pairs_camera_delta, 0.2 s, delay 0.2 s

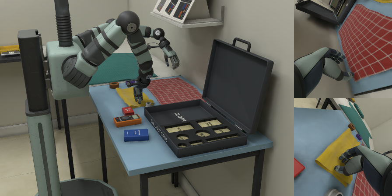R -43 13 1767, 2 93 36, -31 -33 89, 21, tips 13 22 105, 18 56 105, 3 56 105, -10 54 102. L 141 -187 2071, 17 88 45, -54 -29 79, 49, tips 12 -9 104, 18 -70 105, 3 -70 105, -11 -70 102. Base. Camera 1484, -2 -93 -37

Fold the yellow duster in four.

R: position x=-1 y=+0 z=+2 grip=+17 thumb thumb_x=+0 thumb_y=-9 thumb_z=+0 index index_x=+0 index_y=+10 index_z=+0 middle middle_x=+0 middle_y=+10 middle_z=+0 ring ring_x=+0 ring_y=+12 ring_z=+0 | L: position x=+0 y=+0 z=+0 grip=-1 thumb thumb_x=+0 thumb_y=+0 thumb_z=+0 index index_x=+0 index_y=+0 index_z=+0 middle middle_x=+0 middle_y=+0 middle_z=+0 ring ring_x=+0 ring_y=+0 ring_z=+0 | base forward=+0 left=+0 turn_left=+0.0
